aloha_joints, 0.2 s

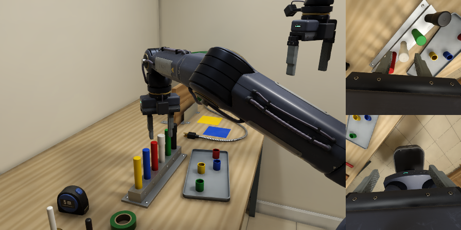R joints -51 31 -2 68 -12 97 49, 372 60 342, 0 0 -100, 0 -100 0, 110. L joints 30 50 43 52 -51 88 -9, 596 386 134, 0 0 -100, -20 -98 0, 48. Torso joints 508. Camera -122 700 480, 84 -42 -34, -45 -89 -1
[0.530, 0.868, 0.743, 0.908, -0.893, 1.538, -0.160, 0.44, -0.888, 0.533, -0.031, 1.181, -0.212, 1.694, 0.862, 1.00, 0.508]

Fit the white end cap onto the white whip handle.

[0.518, 0.852, 0.785, 0.868, -0.911, 1.606, -0.163, 0.44, -0.888, 0.533, -0.031, 1.184, -0.212, 1.693, 0.862, 1.00, 0.508]
